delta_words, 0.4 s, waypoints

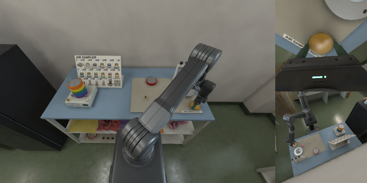R 487 783 524, 0 100 0, 72 0 69, 86. Base. Head 1 49. Camera 1571, 0 76 65, 100 0 0

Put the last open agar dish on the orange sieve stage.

R left 144 up 51 away 15 ccw 2 close 5 E499500
